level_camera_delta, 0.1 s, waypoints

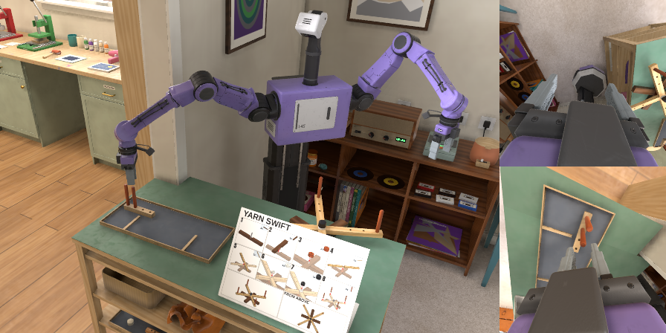R -441 910 1458, 0 100 0, -9 0 100, 32. L 780 773 1504, 0 100 0, -78 0 -63, 94. Base. Camera 1075, 2 50 87, 100 -3 0

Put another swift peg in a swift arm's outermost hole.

R500530500500500501500 L499499500500501499500 B500500500
